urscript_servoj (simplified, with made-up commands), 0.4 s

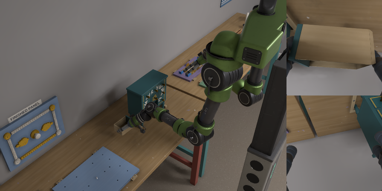R joints 19 -7 124 -20 -76 -96, 521 -358 277, 62 16 -77, -3 98 17, 119, tips 0 -68 146, 12 68 147, -12 68 147. L joints -13 5 79 -54 -60 -47, 637 180 108, 68 -7 -73, 10 100 -1, 103, tips 0 59 146, 12 -61 147, -12 -61 147. Torso joints 837. Base. Camera -294 1188 1375, 49 -62 -61, -79 -61 -2
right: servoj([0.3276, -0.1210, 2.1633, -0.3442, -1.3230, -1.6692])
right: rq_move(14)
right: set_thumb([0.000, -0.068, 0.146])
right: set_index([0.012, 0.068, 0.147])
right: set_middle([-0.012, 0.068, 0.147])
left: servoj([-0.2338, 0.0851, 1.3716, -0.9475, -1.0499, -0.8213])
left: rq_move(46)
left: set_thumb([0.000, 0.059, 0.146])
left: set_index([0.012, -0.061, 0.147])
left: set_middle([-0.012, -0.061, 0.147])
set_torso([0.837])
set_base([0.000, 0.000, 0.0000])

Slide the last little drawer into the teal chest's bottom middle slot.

right: servoj([0.0652, -0.2916, 2.1797, -0.4875, -1.1907, -1.5478])
right: rq_move(4)
right: set_thumb([0.000, -0.071, 0.145])
right: set_index([0.012, 0.069, 0.147])
right: set_middle([-0.012, 0.070, 0.147])
left: servoj([-0.1577, -0.1562, 1.6655, -0.7521, -0.7676, -1.1874])
left: rq_move(76)
left: set_thumb([0.000, 0.035, 0.147])
left: set_index([0.012, -0.037, 0.148])
left: set_middle([-0.012, -0.038, 0.148])
set_base([0.000, 0.000, -0.0004])
